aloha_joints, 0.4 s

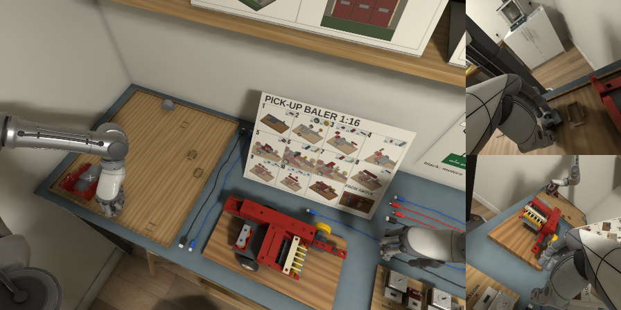R joints 58 57 -42 91 111 -86 -61, 633 -249 148, 0 1 -100, -23 97 1, 40, tips 14 23 134, 25 79 135, 6 79 135, -11 79 131. L joints 58 98 -88 121 118 -77 -129, 320 488 26, -1 0 -100, 89 46 0, 31, tips 15 -27 134, 25 -74 136, 6 -74 136, -11 -43 71. Torso joints 736. Base. Camera 274 -42 852, 42 35 -84, 61 -79 -2
[1.019, 1.711, -1.545, 2.113, 2.057, -1.341, -2.252, 0.30, 0.015, -0.027, 0.134, 0.025, -0.074, 0.136, 0.006, -0.074, 0.136, -0.011, -0.043, 0.071, 1.010, 0.998, -0.726, 1.592, 1.943, -1.499, -1.060, 0.38, 0.014, 0.023, 0.134, 0.025, 0.079, 0.135, 0.006, 0.079, 0.135, -0.011, 0.079, 0.131, 0.736, 0.000, 0.000, 0.000]

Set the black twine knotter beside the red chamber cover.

[1.009, 1.705, -1.548, 2.110, 2.047, -1.328, -2.255, 0.10, 0.015, -0.037, 0.132, 0.025, -0.067, 0.135, 0.006, -0.068, 0.134, -0.011, -0.043, 0.070, 1.010, 0.997, -0.726, 1.591, 1.943, -1.500, -1.060, 0.38, 0.014, 0.023, 0.134, 0.025, 0.079, 0.135, 0.006, 0.079, 0.135, -0.011, 0.080, 0.131, 0.736, 0.000, 0.000, 0.000]
